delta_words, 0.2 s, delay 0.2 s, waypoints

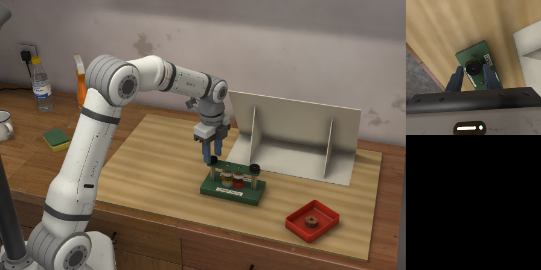R 6 947 1326, 0 100 0, 65 0 76, 39. Base. Camera 1077, -1 55 83, 100 2 0

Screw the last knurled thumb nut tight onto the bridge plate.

R left 18 up 60 near 21 open 21 B500500499
